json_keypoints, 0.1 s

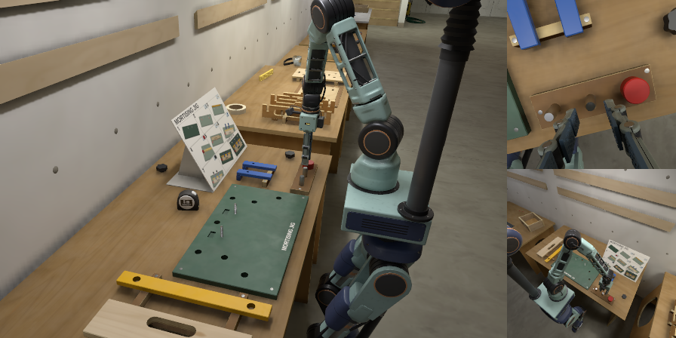R 269 -284 941, 0 0 -100, 0 -100 0, 40. Base. Camera 92 1099 1615, 24 -85 -47, -96 -28 2
{"arm": {"points": [268.9, -284.0, 1061.4, 268.7, -254.0, 941.4, 268.6, -314.1, 941.4]}, "base": [0.0, 0.0, 0.000]}

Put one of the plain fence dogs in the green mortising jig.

{"arm": {"points": [269.1, -283.7, 1058.0, 269.0, -253.8, 938.0, 269.0, -313.8, 938.0]}, "base": [-0.2, 0.0, 0.000]}
